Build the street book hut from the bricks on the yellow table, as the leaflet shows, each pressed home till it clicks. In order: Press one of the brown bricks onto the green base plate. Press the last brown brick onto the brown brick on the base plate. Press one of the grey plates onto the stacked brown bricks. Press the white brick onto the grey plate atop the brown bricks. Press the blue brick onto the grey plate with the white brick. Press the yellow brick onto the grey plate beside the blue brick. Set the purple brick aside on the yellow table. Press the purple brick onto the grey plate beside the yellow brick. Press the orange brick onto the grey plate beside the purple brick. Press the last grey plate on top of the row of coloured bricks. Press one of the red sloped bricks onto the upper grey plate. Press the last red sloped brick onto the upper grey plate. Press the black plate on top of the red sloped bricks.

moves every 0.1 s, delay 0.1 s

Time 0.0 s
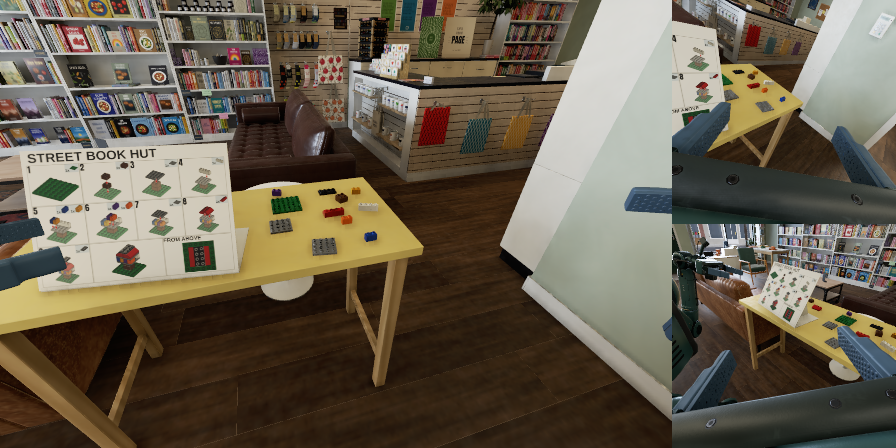C533 R558535290414517547542475587110e617597244 L428544306562518577579487440110e398608248

hold
R501501504
R502503511
R504506522498501499500
R507510534496501497500
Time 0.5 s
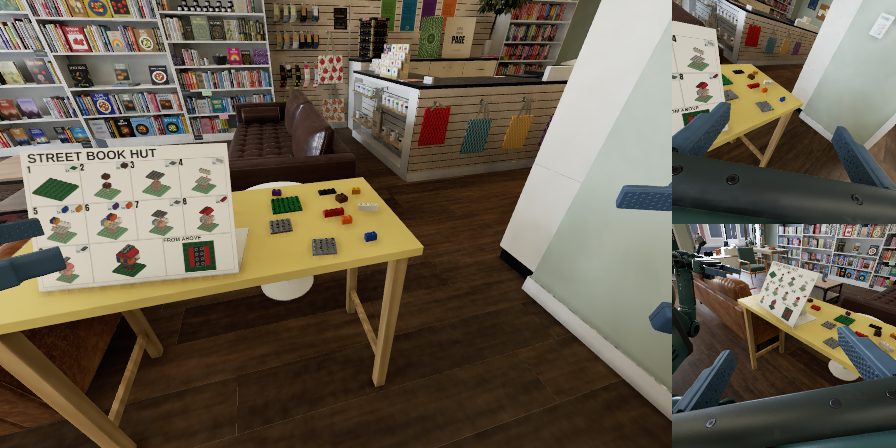C533 R559536294414518547543476587110e616597244 L428544306562518577579487440110e398608248

R509514541495501495500
R510517544493502493500
R511519544492503493500
R511520544492503493500
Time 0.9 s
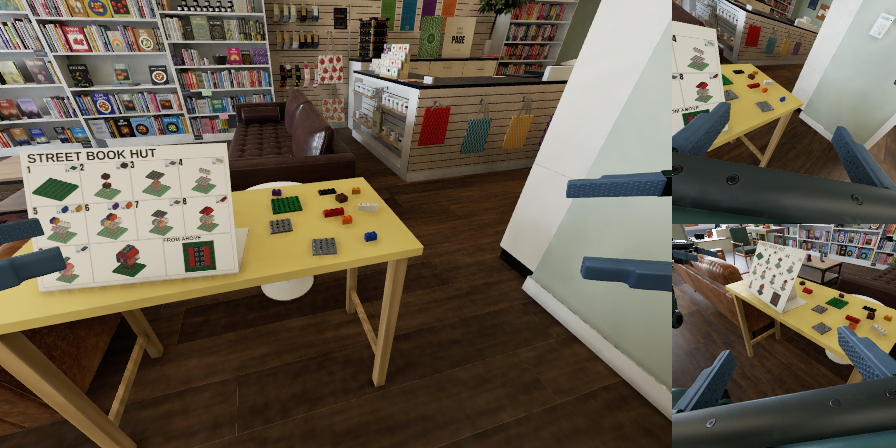C533 R563543312417530546542480588110e621590246 L428544306562518577579487440110e398608248

R511522543492503493500e508481514
R511524542493503493500e503485517
R511526541493503493500e500488519
R511527540492504494500e497491522
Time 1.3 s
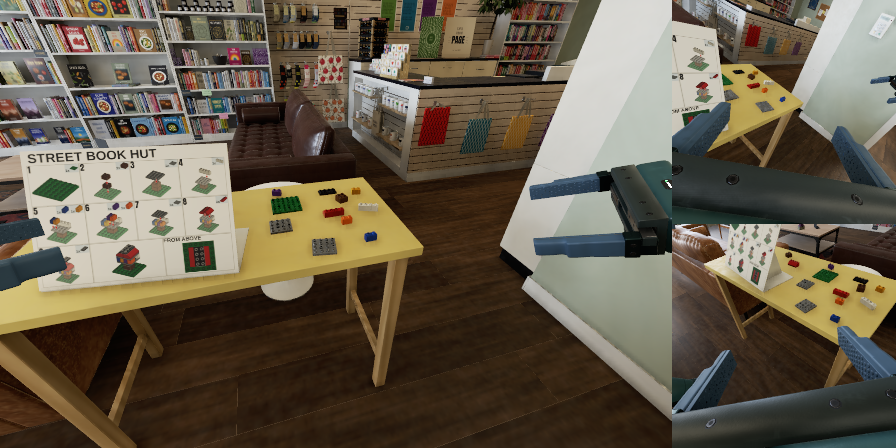C533 R567554331422544545544486589110e625582252 L428544306562518577579487440110e398608247

R511528540492504494500e494494525
R511528540492503493500e490495528
R511528541493503493500
R511527540493503494500
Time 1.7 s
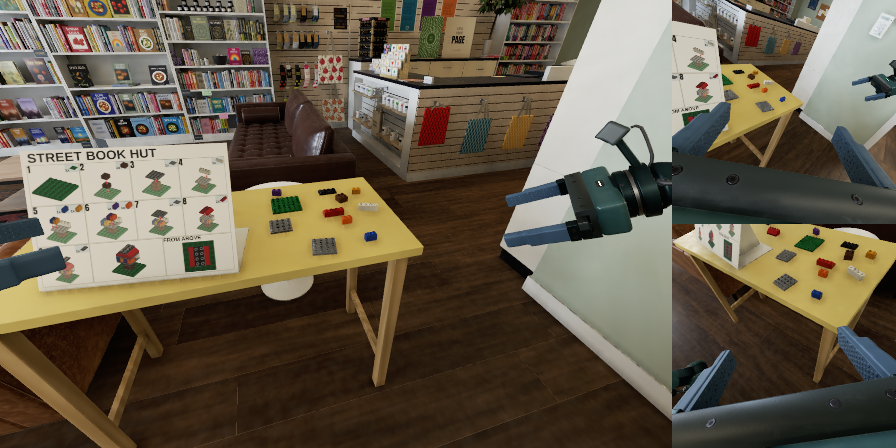C533 R572567349429557542546493588110e622578263 L428544306562518577579487440110e398608248

R511526540492503494500
R511525541492504494500
R510522538494503495500
R508518532496502496500
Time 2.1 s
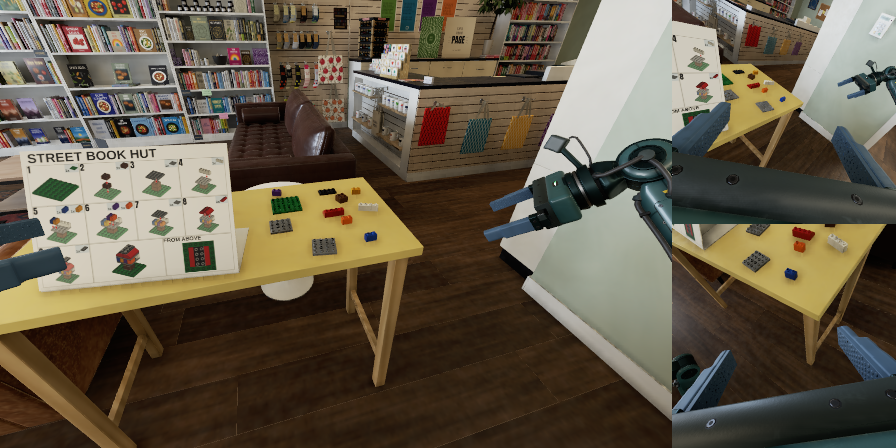C533 R577579366437568537550499587110e615575276 L428544306562518577579487440110e398608247

R505513524
R503508516
R502504509
hold
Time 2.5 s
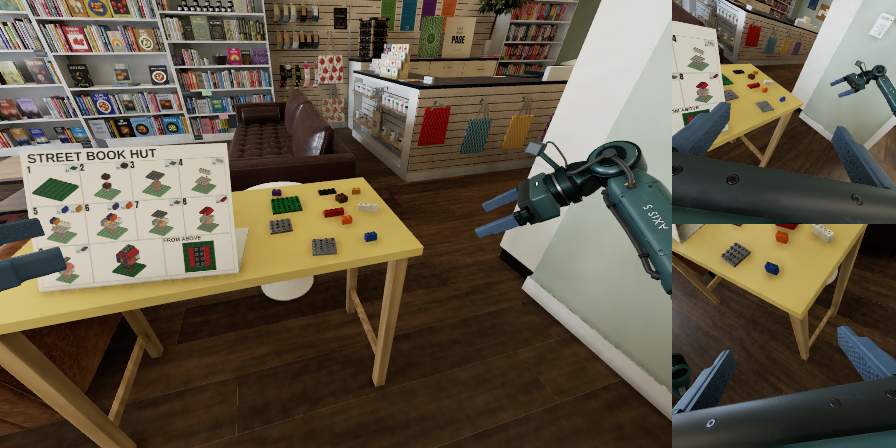C533 R580584375439571536551500586110e609572285 L428544306562518577579487440110e398608247

hold
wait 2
B502500503
B506499510
B512499519
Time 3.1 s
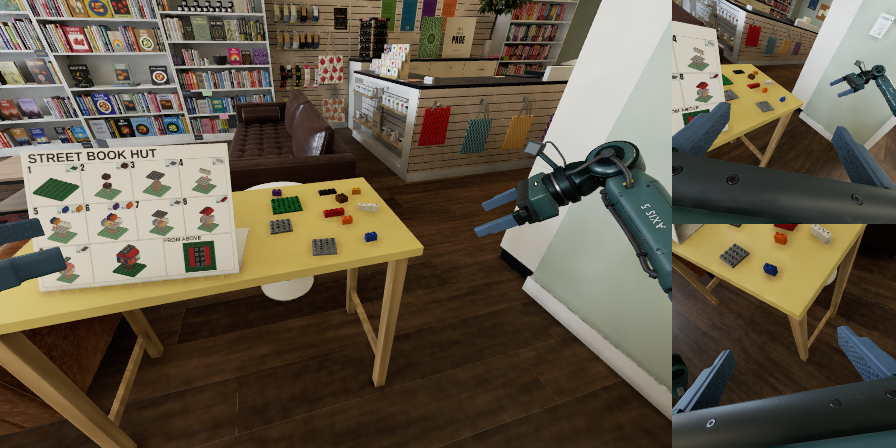C533 R580584376439571536551499586110e609572285 L428544306562518577579487440110e398608248

B518498528
B523498538
B528498547
B533498554
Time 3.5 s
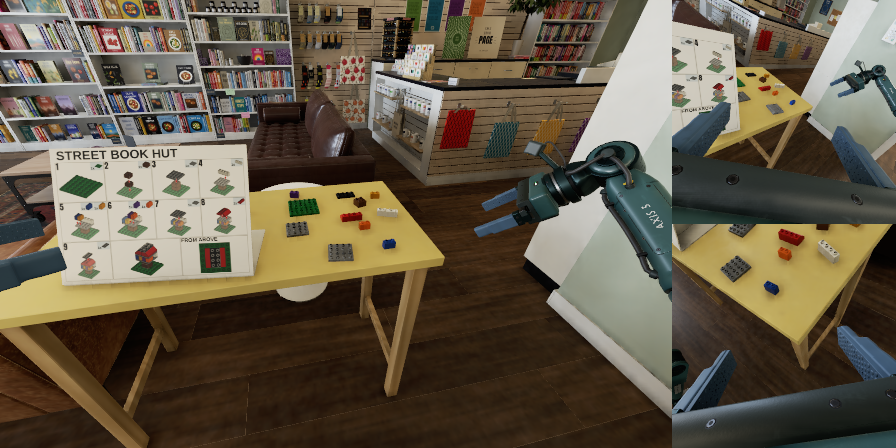C533 R580584376439571536551500586110e609572285 L428544306562518577579487440110e398608248

B538497560
B541497566
B544498571
R499500500 B546498575
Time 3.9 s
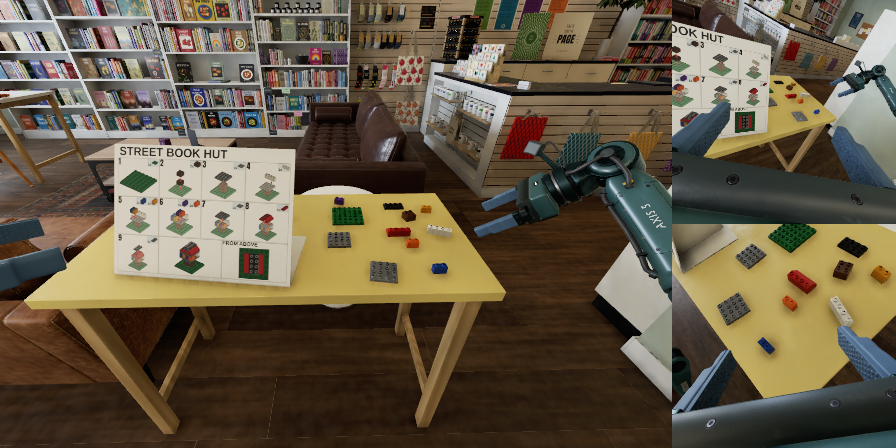C533 R579584376439571536551500586110e609572285 L428544306562518577579487440110e398608247

B547498577
B548498579
B549498579
B548498578
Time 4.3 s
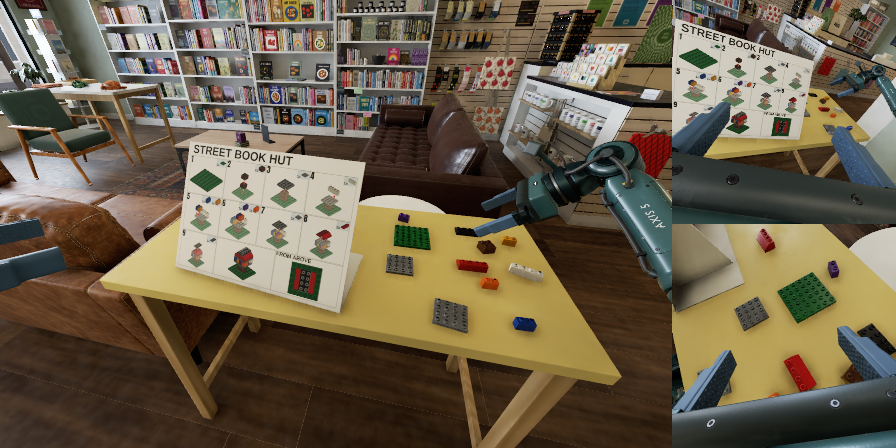C533 R579584376439571536551500586110e609572285 L428544306562518577579487440110e398608247

B546498575
B544498572
B541497567
B538497562
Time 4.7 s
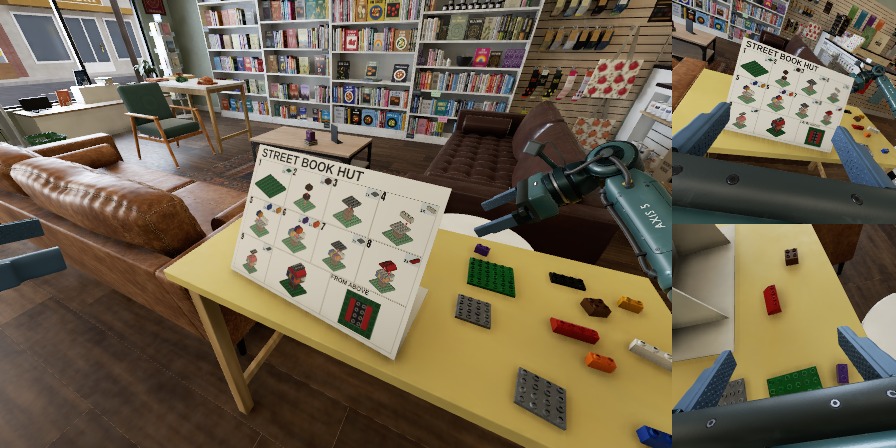C533 R579584376439571536551500586110e609572285 L428544306562518577579487440110e398608247

R500499499500500500500 B535498556
R500500500 B530498549
B525498540
B519498532
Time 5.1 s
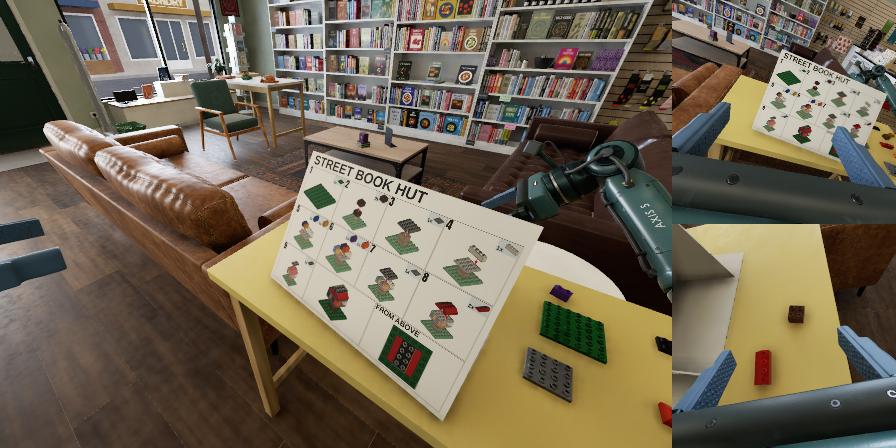C533 R579584375439571536551500586110e609571285 L428545306562518577579487440110e399608247

B514499523
B508499513
hold
hold
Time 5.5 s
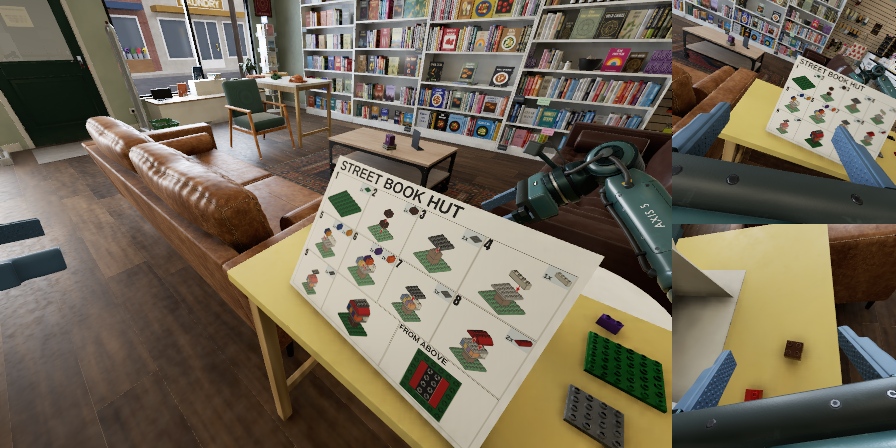C533 R579584376439571536551500586110e609571285 L428545306562518576579487440110e399608247

hold
hold
R497503502500502500460
R494505504500505501460
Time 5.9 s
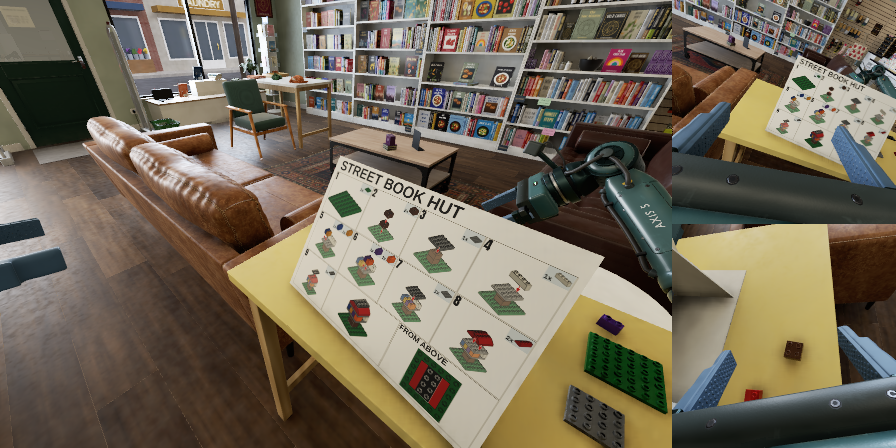C533 R580584376439571536551500586110e609572285 L428544306562518577579487440110e398608247

R491508507501509501460
R491510508501513501460
R492513508501515502462
R493515507501516502500
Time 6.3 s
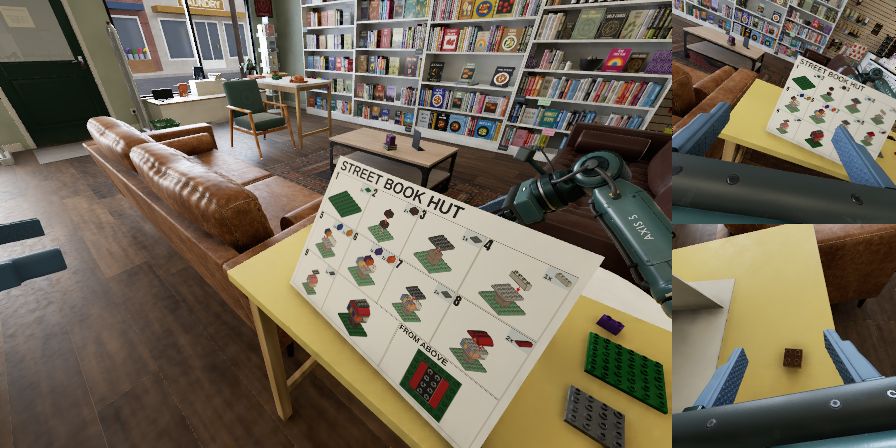C533 R576587378444570544562500579078e609576283 L428544306562518577579487440110e398608247

R496514505501514502500
R499512503501511501500
R500510502501508501500
R500509501
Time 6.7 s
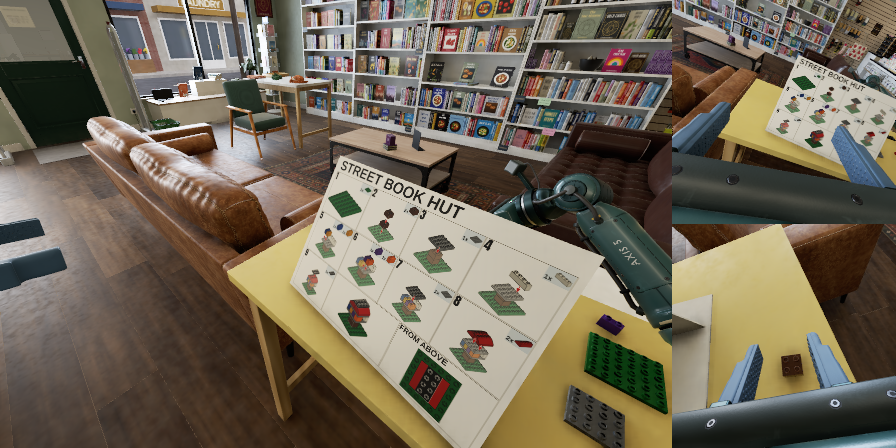C533 R574593381453568557577500564049e610581279 L428544306562518577579487440110e398608247

R500505500500502500500
R500501500500501500500
hold
hold
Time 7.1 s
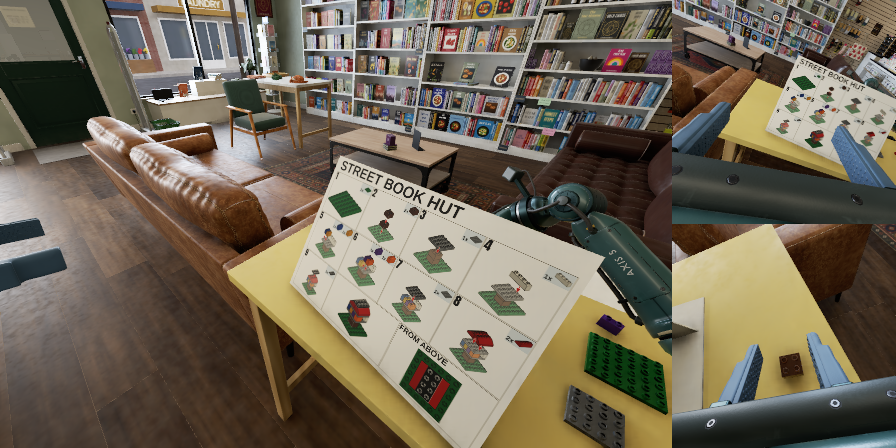C533 R574596381455567559579500561049e610582278 L428544306562518577579487440110e398608248

R499507500
R498516500
R497528501499499499500
R496535501
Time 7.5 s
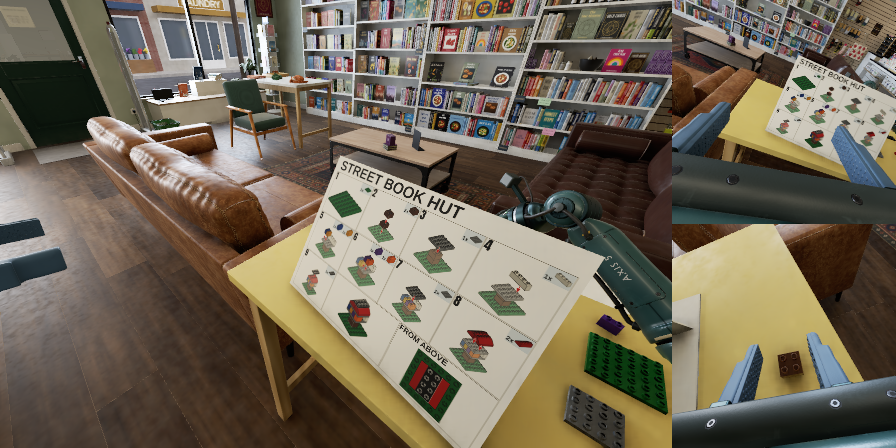C533 R574600381455567559579500561049e610584277 L428544306562518577579487440110e398608247

R497533500
R500526500
R501518500
R500511500
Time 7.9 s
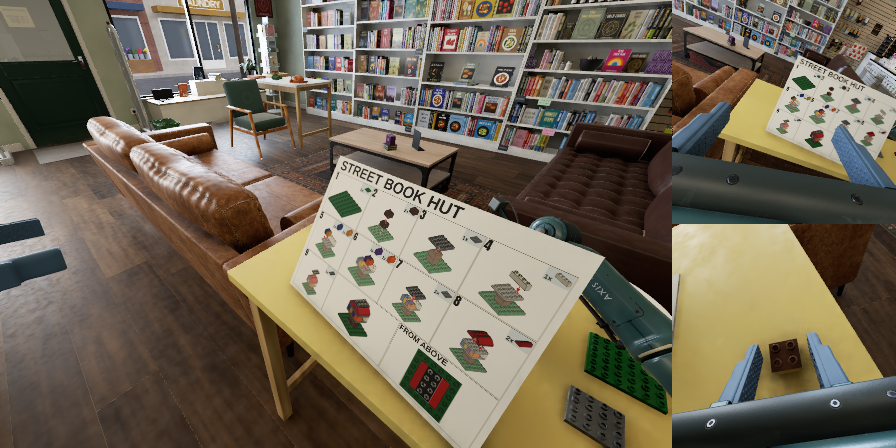C533 R573614381455568558579500562049e607588275 L428544306562518577579487440110e398608248

R500505500
hold
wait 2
R500499500500500500460
R500500500500500500460
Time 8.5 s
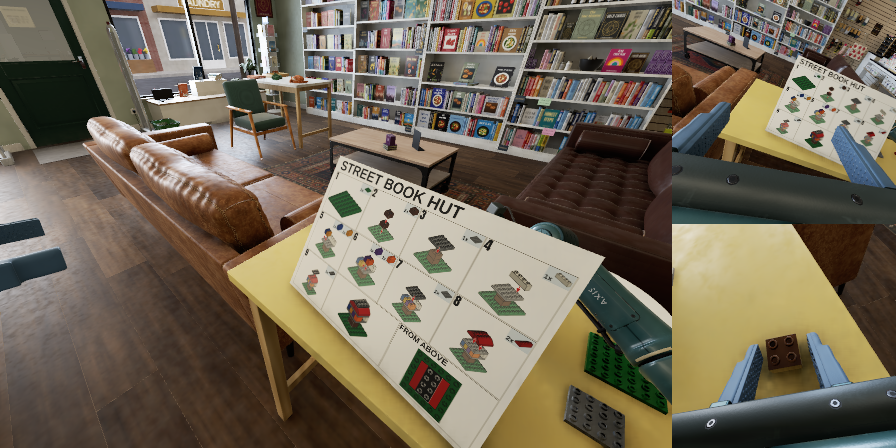C533 R573616381455568558579500562049e607589275 L428544306562518577579487440110e398608247

R500500500500500500460
R500500500499500500460
hold
hold
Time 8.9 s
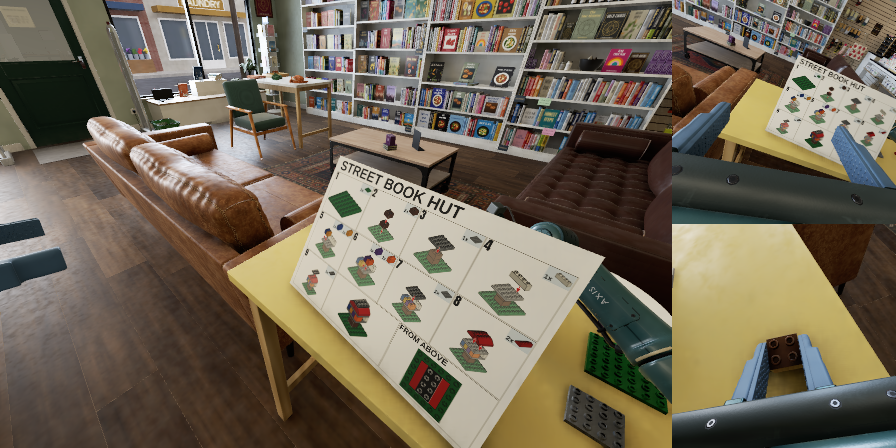C533 R573616381455568558579500562031e607589275 L428544306562518577579487440110e398608247

R499497500
R499491500
R497481500501498500500
R492470500501494500500
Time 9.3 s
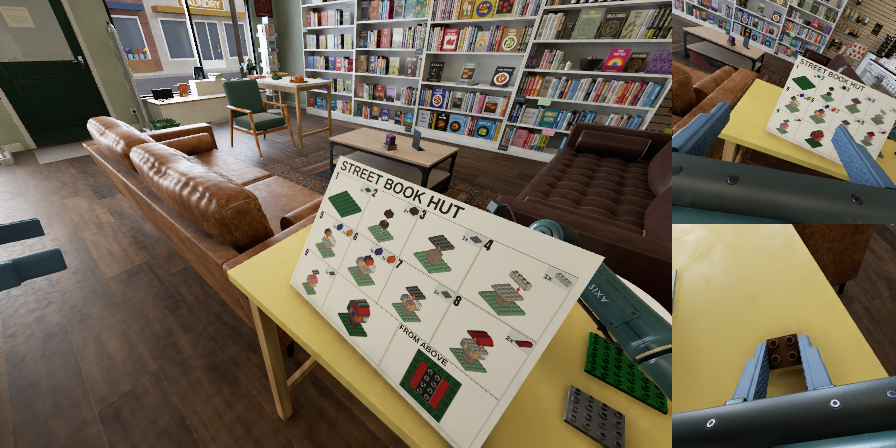C533 R573614381455568558579500562031e607588275 L428544306562518577579487440110e398608247

R484465499500492500500e496490513
R476466499500491500500
R473471500501491501500
R476475500501492501500
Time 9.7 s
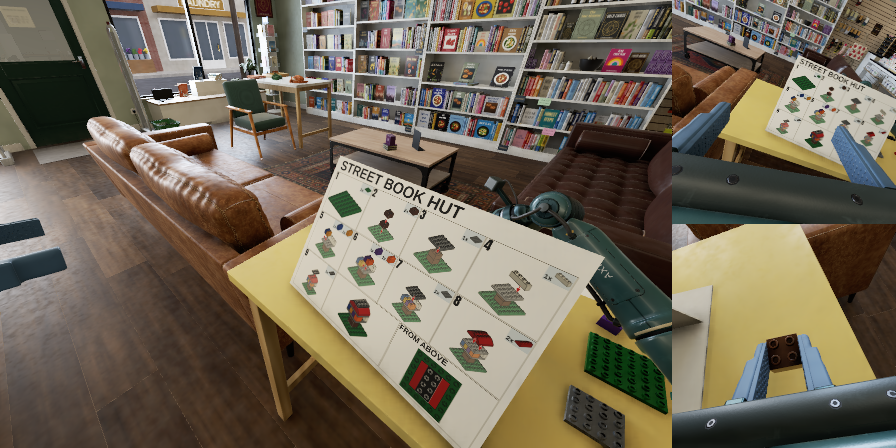C533 R566600381449568553572500570031e606584280 L428544306562518577579487440110e398608248

R482482499500494501500
R489488500
R494494500500499500500
hold
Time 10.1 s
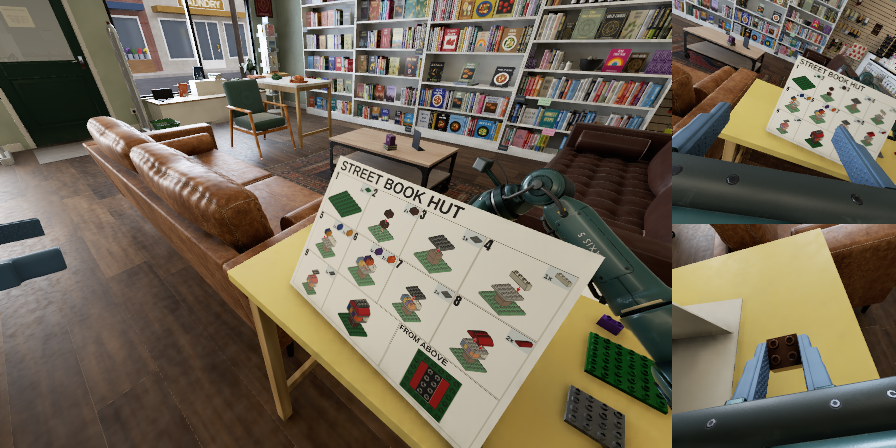C533 R558591381444567549566500576031e603581285 L428544306562518577579487440110e398608248

hold
hold
B499499500
B496496500
B491492500
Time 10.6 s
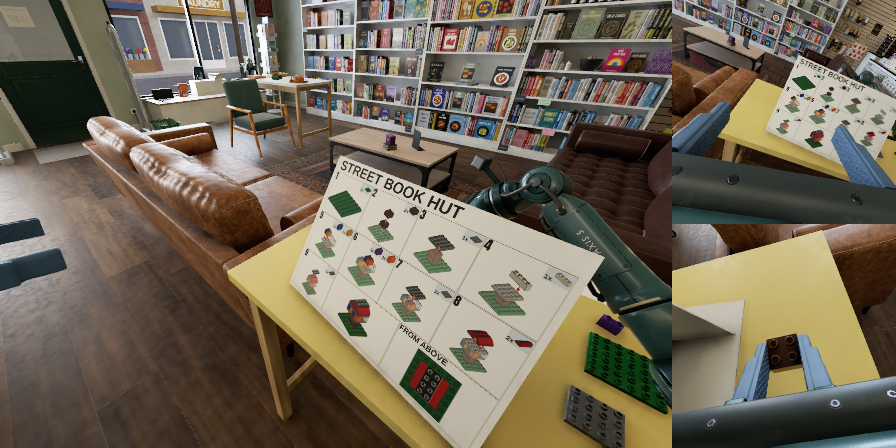C533 R557591381444567548565500576031e603581285 L428544306562518577579487440110e398608247

B487488499
R500499500 B483483499
B479479499
B476476500
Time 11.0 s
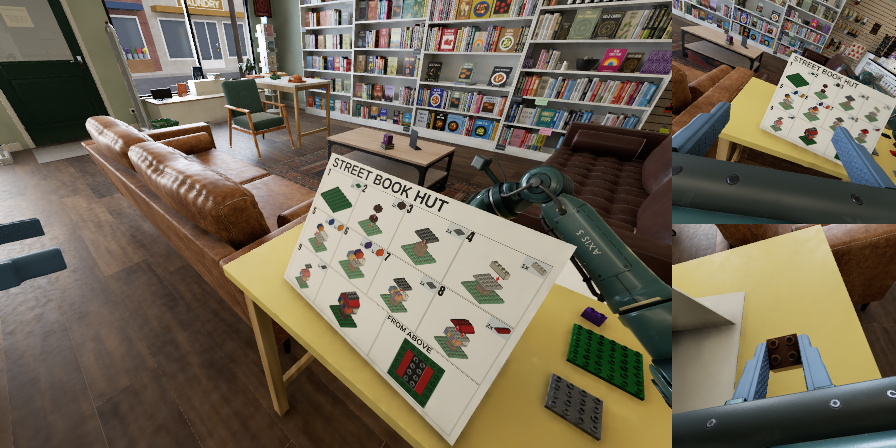C533 R557591381444567548565500576031e603581285 L428544306562518576579487440110e399608247

B473473500
B470471499
B467468499
B466466499
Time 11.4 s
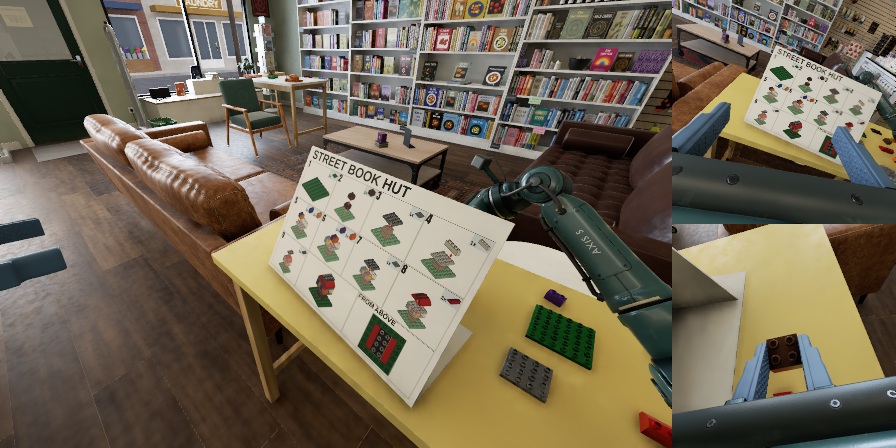C533 R557591381444567548565500576031e603581285 L428544306562518576579487440110e398608247

B464465499
B463464499
B462463499
B462463499
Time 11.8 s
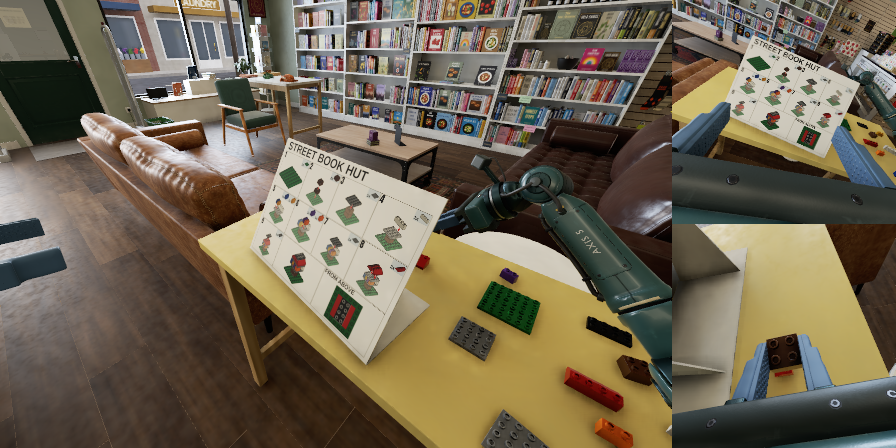C533 R557591381444567549565500576031e603581285 L428544306562518577579487440110e399608248

B463463499
B464464499
B466466499
B468469499
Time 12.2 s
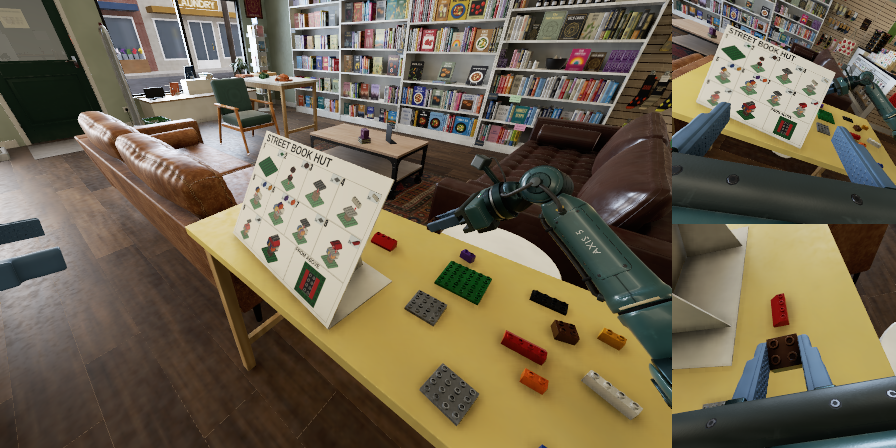C533 R557591381444567549565500576031e603581285 L428544306562518577579487440110e398608248

B470471499
R500500500 B473473499
B476476499
B479480500
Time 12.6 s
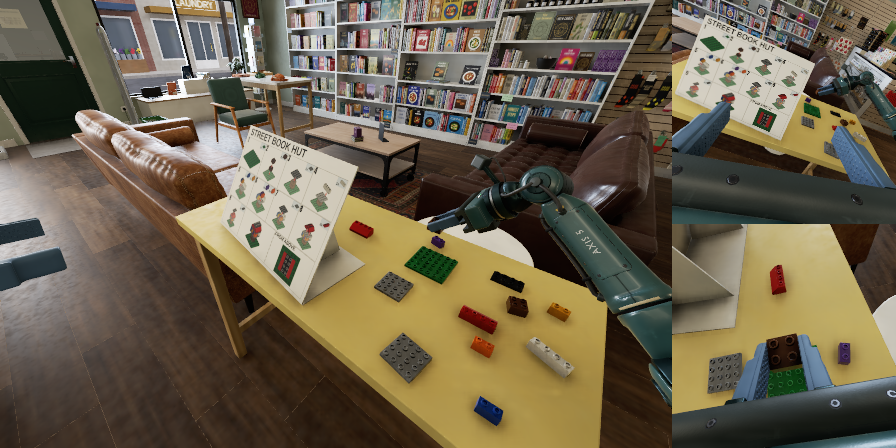C533 R557591381444567549565500576031e603581285 L428544306562518577579487440110e398608248

B483484500
B488488500
B492491499
B496495499
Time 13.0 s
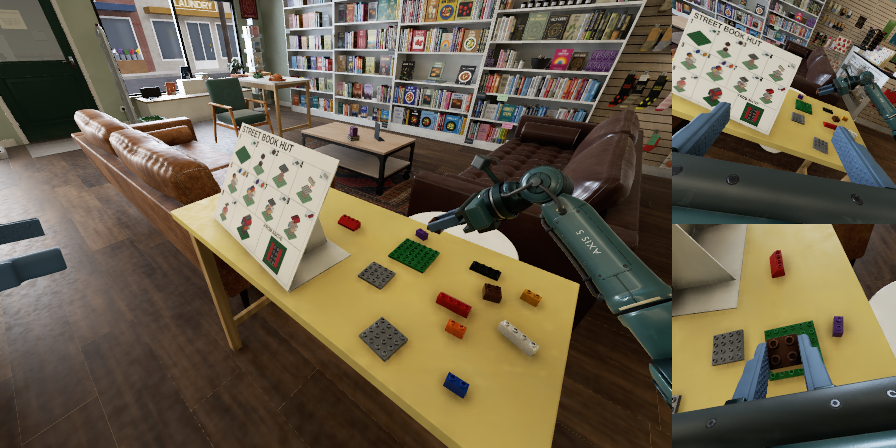C533 R557591381444567549565500576031e603581286 L428544306562518577579487440110e398608248

hold
hold
hold
hold
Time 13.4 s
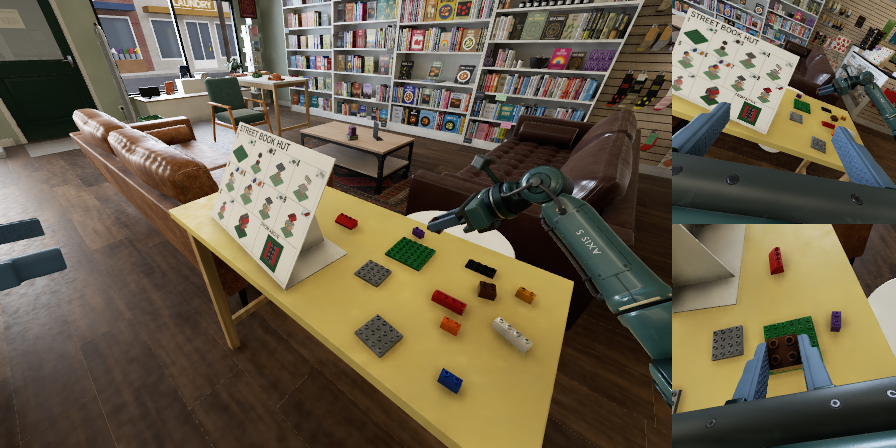C533 R557591381444567548565500576031e603581285 L428544306562518577579487440110e398608247

hold
R499501500
R497506503
R493512506
R487521511
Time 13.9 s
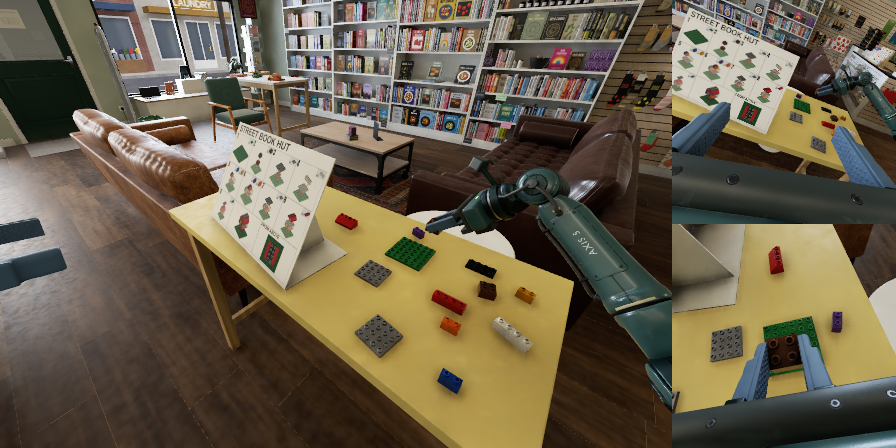C533 R556592382444567548565500576031e603581286 L428544306562518577579487440110e398608248

R483529514
R484531513499500499500
R489529509
R494521505
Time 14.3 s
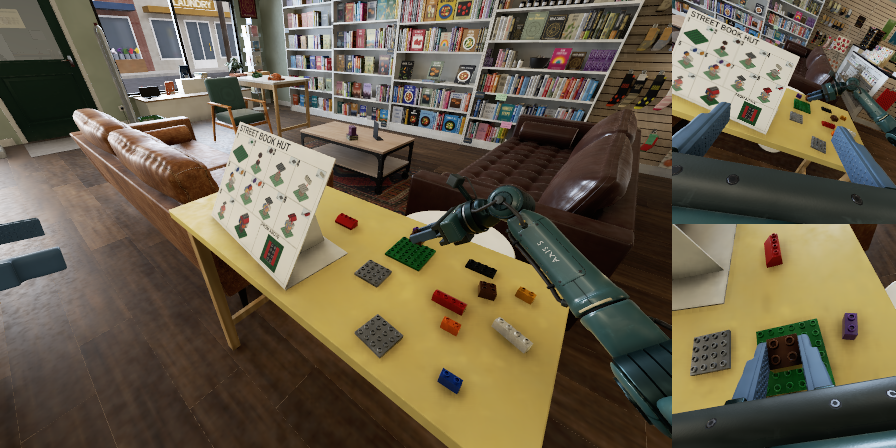C533 R549605387444568548565500576031e596584289 L428544306562518577579487440110e398608247

R498513502
R500506501
hold
hold
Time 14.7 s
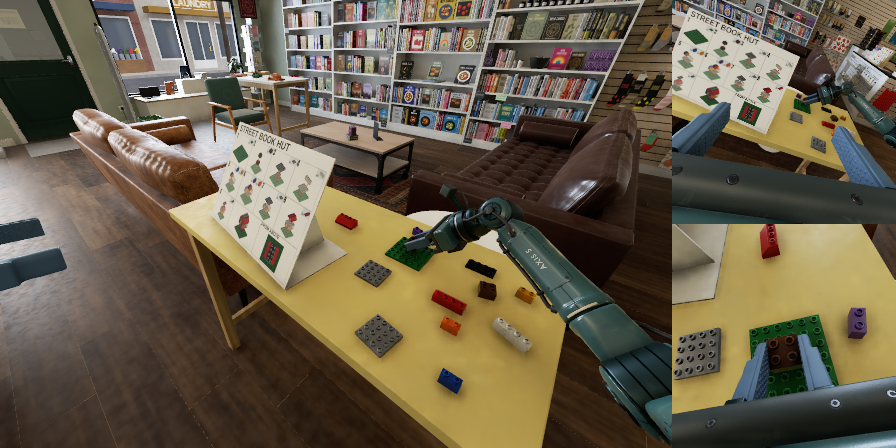C533 R549610388444568548565500576031e594585289 L428544306562518577579487440110e398608248

hold
R499502501
R498505502
R498506502
R500505501
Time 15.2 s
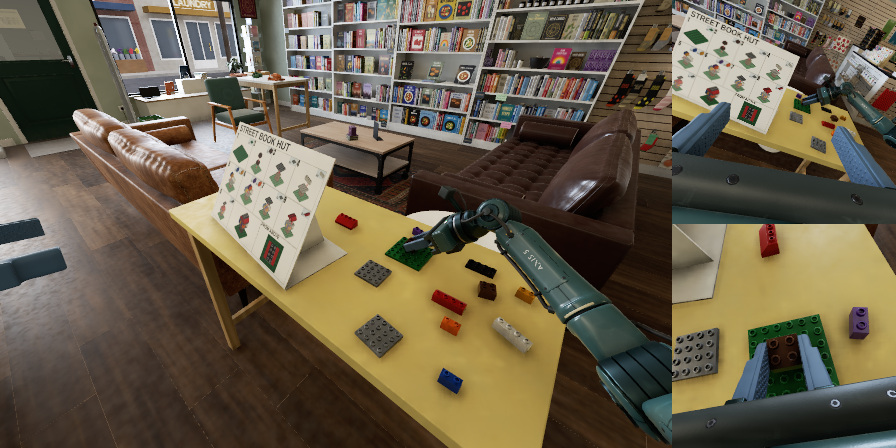C533 R548611388444568548565500576031e593586289 L428544306562518577579487440110e398608248

R500504500
R500503500
hold
hold
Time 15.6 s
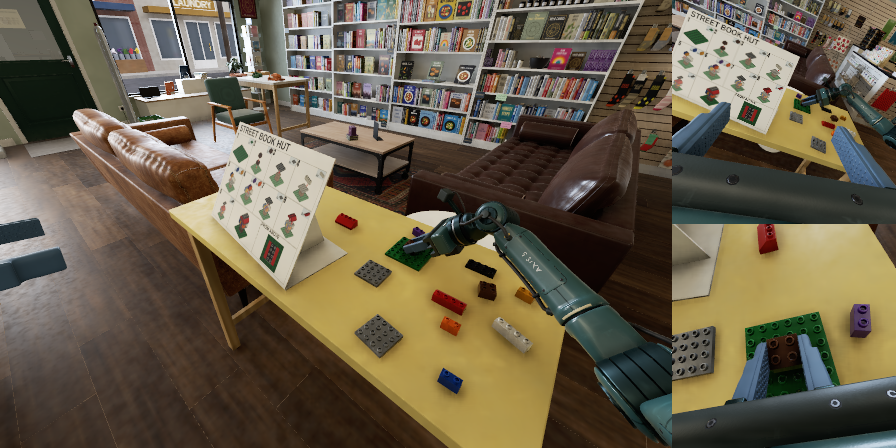C533 R548613389444568548565500576031e593586289 L428544306562518577579487440110e398608248

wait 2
R499500500
R499500500501500499500
hold
R501502500500500500500
R501504500499500500500
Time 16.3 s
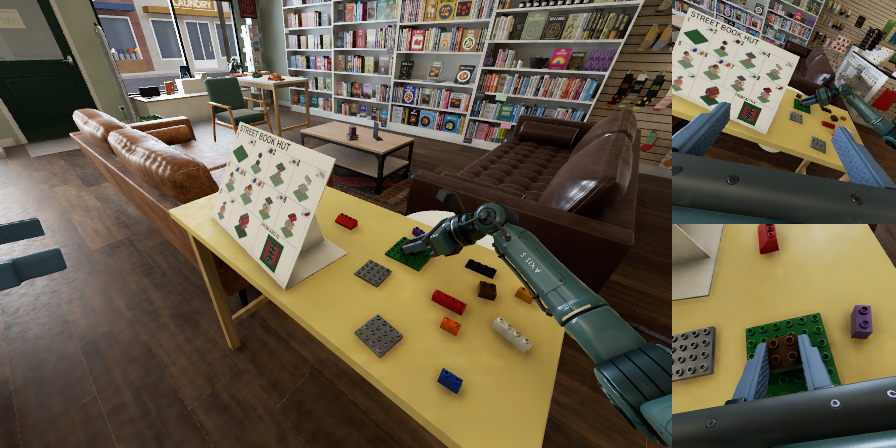C533 R548613389445568548565499576031e593586289 L428544306562518577579487440110e398608248

R501505499
R501508499499500499500
R501510499498500499500
R501512499497500499500
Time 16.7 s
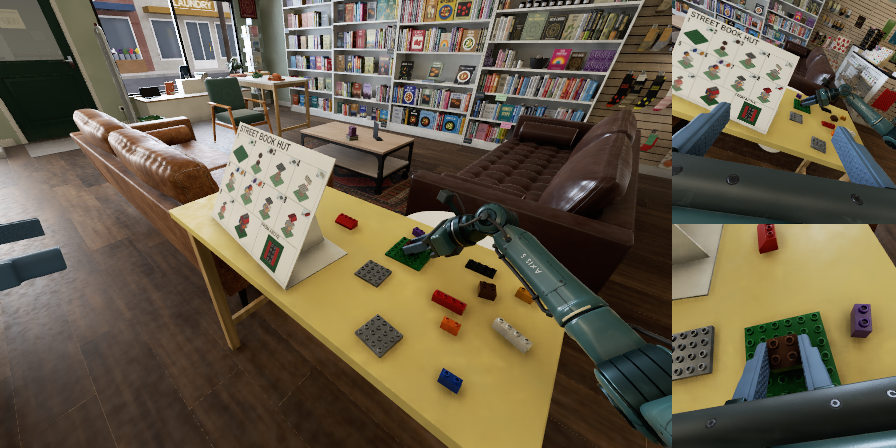C533 R548613389444568548565499576031e593586289 L428544306562518577579487440110e399608248

R501512499
hold
hold
R501510499
R501507499499500499500
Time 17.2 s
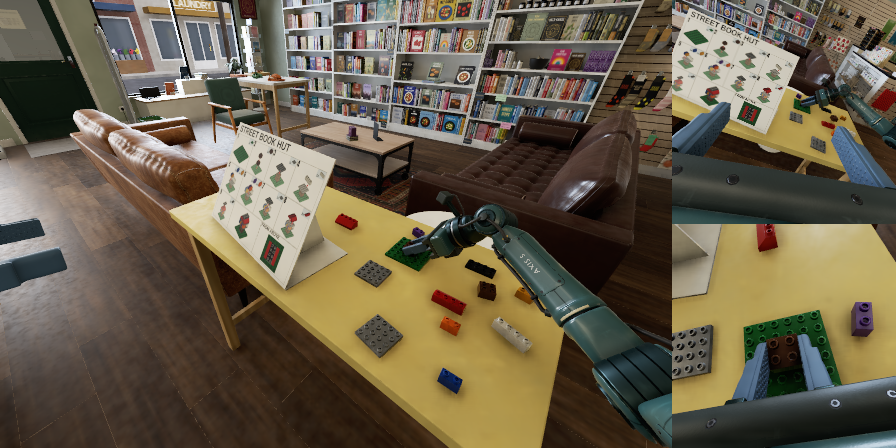C533 R548614389444568548565499576031e593586289 L428544306562518577579487440110e399608248

R501504499
R500502499500500499500
R500500500
R500500500500500500500
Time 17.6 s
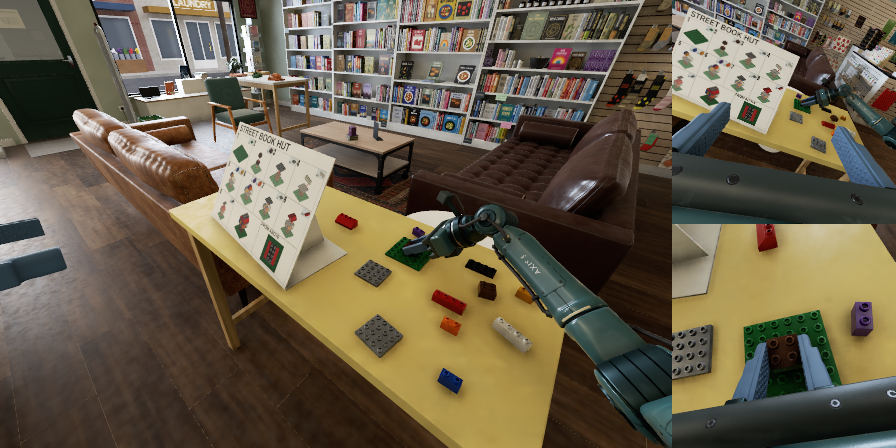C533 R548614389445568548565499576031e593586289 L428544306562518577579487440110e398608248

hold
hold
R500500500500500500518
hold
hold
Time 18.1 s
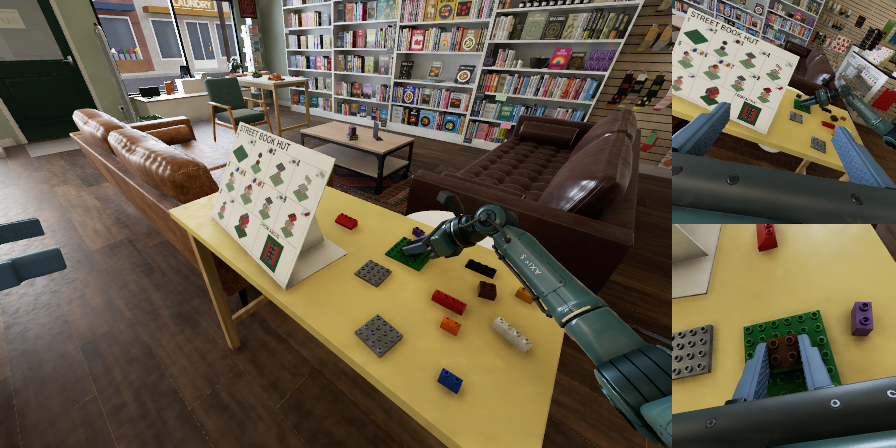C533 R548614389445568548565499576035e593586289 L428544306562518577579487440110e398608248

hold
R500497500
R500490500
R503481497500499500500
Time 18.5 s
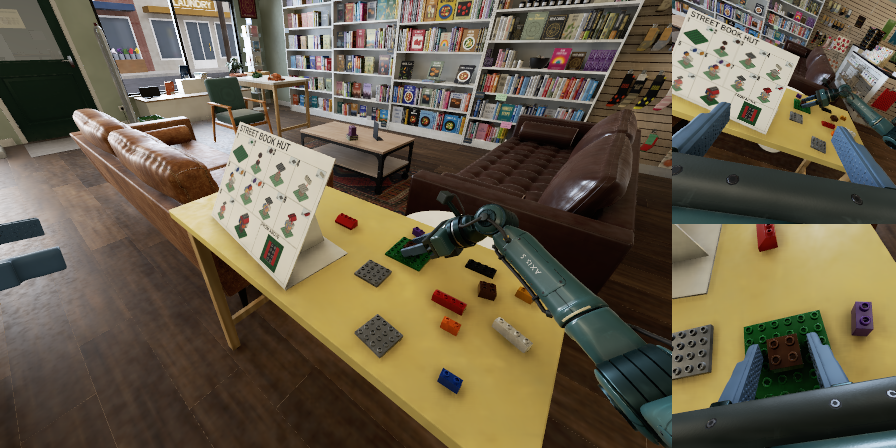C533 R548614388445568548565499576049e593586289 L428544306562518577579487440110e398608247

R510472488500496499500
R518469478500493499500
R526475469499491500500e524496485
R531485463499489500500
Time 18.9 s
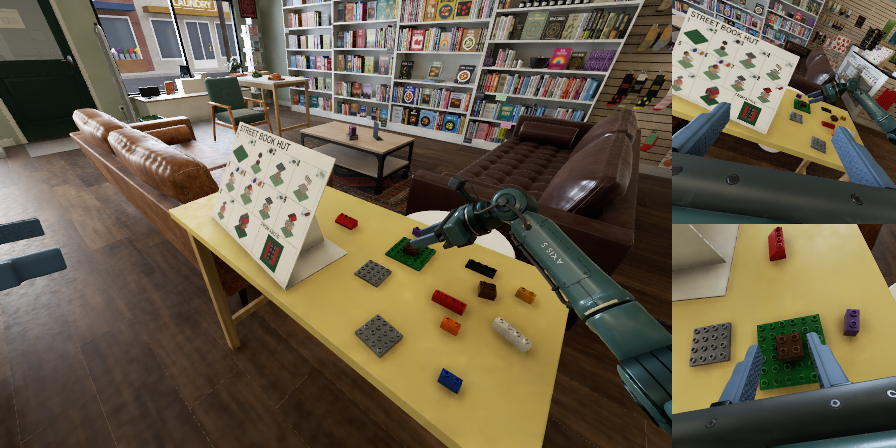C533 R552603383443568545561499579049e599583287 L428544306562518577579487440110e398608248

R534491460499488499500
R534495460499488499500
R534500460499488499500
R532506463499489500500
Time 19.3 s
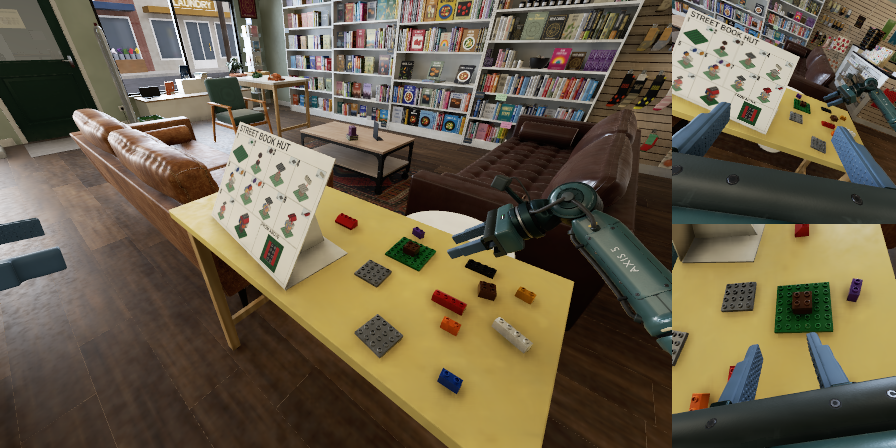C533 R567597367437569534547500588049e611582277 L428544306562518576579487440110e398608248

R526513470500491500500
R518517479500493500500
R509515489
R503510496
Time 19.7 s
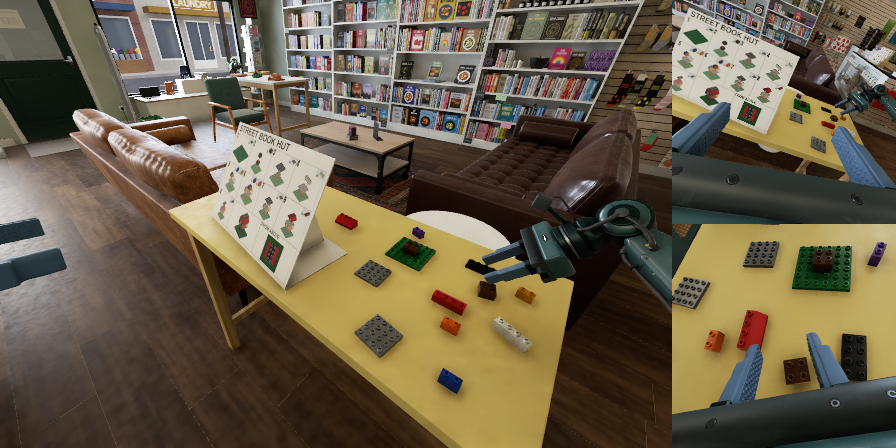C533 R578602353433570525535500594049e618582267 L428544306562518576579487440110e398608248

R501505499
hold
hold
hold
hold
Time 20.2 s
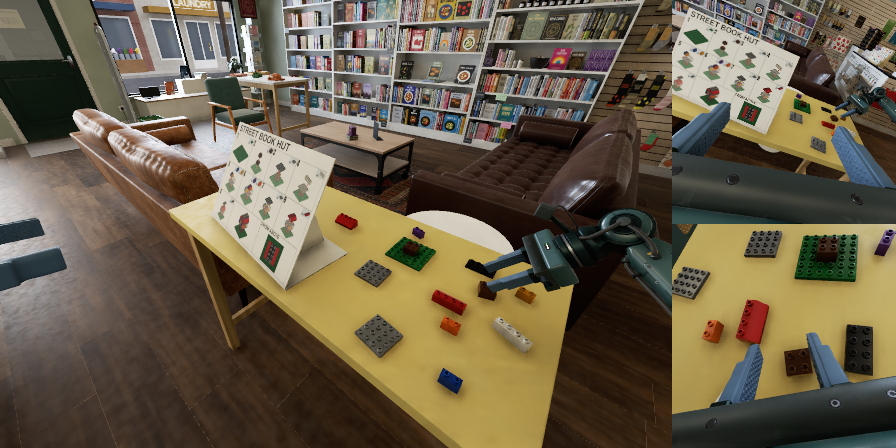C533 R579605352432570524534500594049e619582265 L428544306562518577579487440110e398608248

R501505501
R502509503500502500500
R503512504500503500500
R504514505500504499500
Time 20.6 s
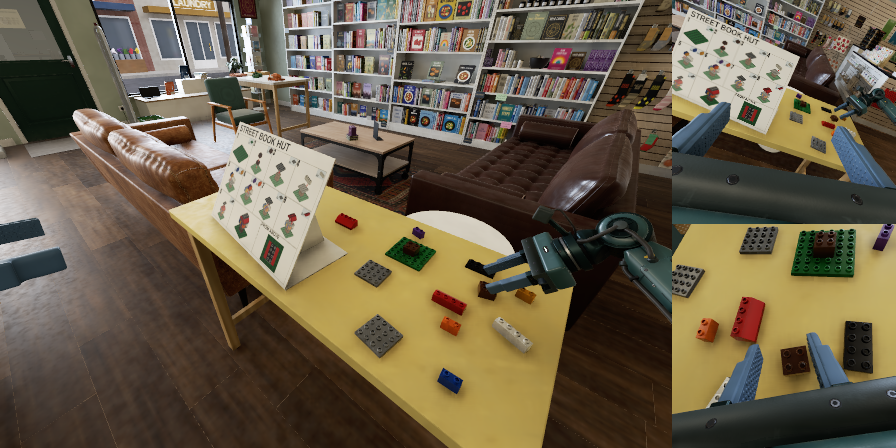C533 R580607353433570525536500593049e618583265 L428544306562518577579487440110e398608247

R503516504
R502515502500501500500
R501511500
R500506500
